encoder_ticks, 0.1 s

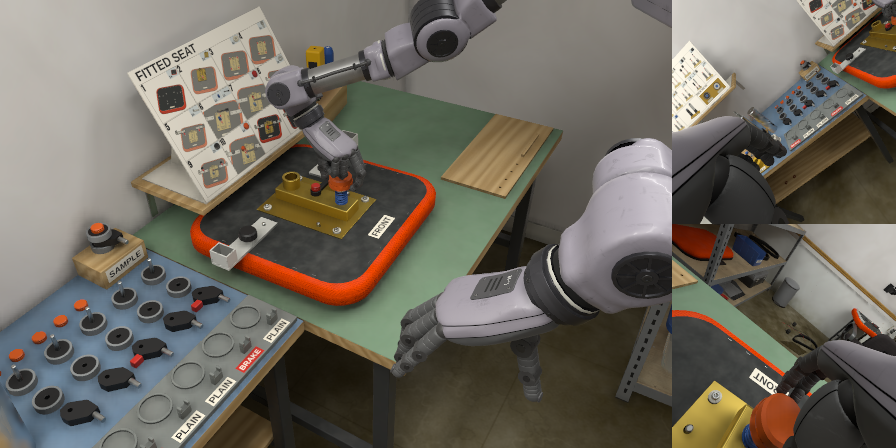R joints 40 17 30 31 -105 -153, 445 -401 146, 1 1 -100, -73 69 0, 60, tips 15 9 124, 24 84 126, 5 84 126, -11 40 66, -27 38 59. L joints 10 35 124 52 -90 -18, 476 325 405, 6 7 -100, -74 67 0, 96, tips 15 12 123, 26 -105 124, 5 -106 125, -16 -106 122, -40 -102 103. Torso joints 658. Base. Camera 677 680 893, -16 -77 -62, -97 22 -3
2507,2243,2391,2403,855,308,60,15,9,124,24,84,126,5,84,126,-11,40,66,-27,38,59,2161,2452,3457,2641,1029,1846,96,15,12,123,26,-105,124,5,-106,125,-16,-106,122,-40,-102,103,658,0,0,2048

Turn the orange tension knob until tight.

2545,2217,2321,2308,861,203,60,15,9,124,24,84,126,5,85,126,-12,40,65,-27,38,59,2162,2452,3456,2642,1030,1846,96,15,12,123,26,-105,124,5,-106,125,-16,-106,122,-40,-102,103,658,0,0,2048
